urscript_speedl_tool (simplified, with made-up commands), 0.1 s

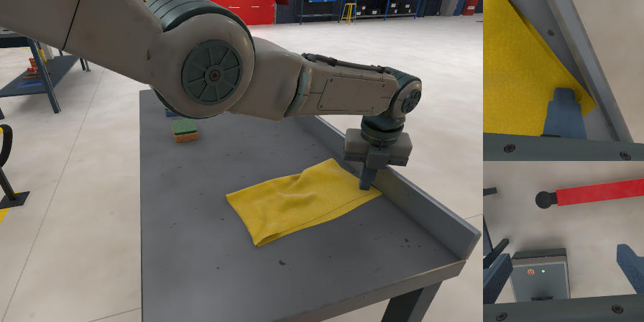R 425 175 -177, 0 100 0, 29 0 -96, 110. L 256 363 502, 4 99 14, 97 -1 -25, 0. Camera 1260, -1 52 86, 100 1 0

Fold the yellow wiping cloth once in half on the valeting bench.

right: speedl(in_tool([0.000, 0.000, 0.000, 0.00, 0.00, 0.00]), a=5)
right: rq_move(0)
left: speedl(in_tool([0.018, -0.011, -0.180, 0.00, 0.00, 0.00]), a=5)
left: rq_move(225)
